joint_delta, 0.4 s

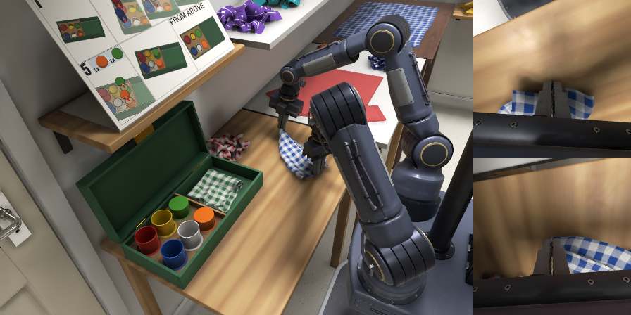R joints -22 32 -32 90 -3 50 -90, 536 -253 46, 17 0 -98, -98 7 -17, 2. L joints -41 46 14 97 -29 60 44, 342 -103 18, 3 5 -100, 46 88 6, 2. Torso joints 330. Base. Camera 93 744 802, 42 -65 -64, -87 -49 -8

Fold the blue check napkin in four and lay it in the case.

R500500500500500500500502 L524467519481529532462502 B500500500
